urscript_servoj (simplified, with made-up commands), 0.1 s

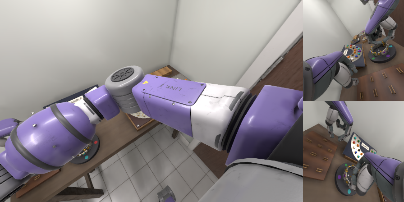R joints 97 -10 -98 91 41 -109 111, 409 135 68, -4 -14 -99, 97 -26 0, 0, tips 18 36 106, 19 54 107, 7 44 65, -11 42 58. L joints 83 58 -68 78 121 -56 -72, 538 245 74, 7 -19 -98, -31 93 -20, 16, tips 15 -31 124, 24 -61 125, 6 -62 125, -10 -40 66. Torso joints 432. Base. Head -34 52. Camera 149 -41 508, 51 -34 -79, -56 -83 0
right: servoj([1.6926, -0.1698, -1.7107, 1.5911, 0.7162, -1.9008, 1.9355])
right: rq_move(255)
right: set_thumb([0.018, 0.036, 0.106])
right: set_index([0.019, 0.054, 0.107])
right: set_middle([0.007, 0.044, 0.065])
right: set_ring([-0.011, 0.042, 0.058])
left: servoj([1.4519, 1.0088, -1.1945, 1.3527, 2.1144, -0.9816, -1.2567])
left: rq_move(214)
left: set_thumb([0.015, -0.031, 0.124])
left: set_index([0.024, -0.061, 0.125])
left: set_middle([0.006, -0.062, 0.125])
left: set_ring([-0.010, -0.040, 0.066])
set_torso([0.432])
set_base([0.000, 0.000, 0.0000])
set_head([-0.5899, 0.9033])

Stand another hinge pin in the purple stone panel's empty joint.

right: servoj([1.6700, -0.1675, -1.7103, 1.5862, 0.6878, -1.8965, 1.9297])
right: set_thumb([0.018, 0.039, 0.105])
right: set_index([0.019, 0.051, 0.106])
right: set_middle([0.007, 0.045, 0.065])
left: servoj([1.4509, 1.0085, -1.1942, 1.3518, 2.1155, -0.9817, -1.2581])
left: rq_move(213)
left: set_index([0.024, -0.062, 0.126])
set_base([0.000, 0.000, 0.0001])
